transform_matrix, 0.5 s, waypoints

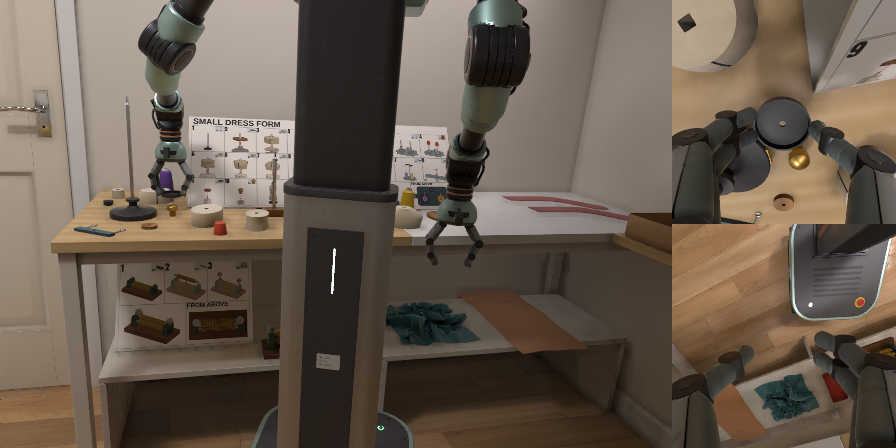R 112 -245 767, 0 0 -100, 0 100 0, 59, tips 0 -39 145, 12 38 146, -12 38 146. L 347 556 820, 0 1 -100, 8 -100 -1, 50, tips 0 33 146, 12 -34 147, -12 -34 147. Base. Camera -1034 -99 1151, 96 11 -27, 13 -99 6
right matrix: -1.000 0.000 -0.002 0.112 0.000 1.000 0.000 -0.245 0.002 0.000 -1.000 0.767; gripper: 0.059; thumb: 0.000 -0.039 0.145; index: 0.012 0.038 0.146; middle: -0.012 0.038 0.146
left matrix: 0.997 0.083 0.003 0.347 0.083 -0.996 0.007 0.556 0.004 -0.007 -1.000 0.820; gripper: 0.050; thumb: 0.000 0.033 0.146; index: 0.012 -0.034 0.147; middle: -0.012 -0.034 0.147
base: 0.000 0.000 0.000

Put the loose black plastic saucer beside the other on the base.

right matrix: -1.000 0.000 -0.001 0.112 0.000 1.000 0.000 -0.245 0.001 0.000 -1.000 0.767; gripper: 0.060
left matrix: 0.997 0.083 0.003 0.324 0.083 -0.997 0.003 0.448 0.003 -0.003 -1.000 0.891; gripper: 0.035; thumb: 0.000 0.022 0.144; index: 0.012 -0.026 0.145; middle: -0.012 -0.024 0.145
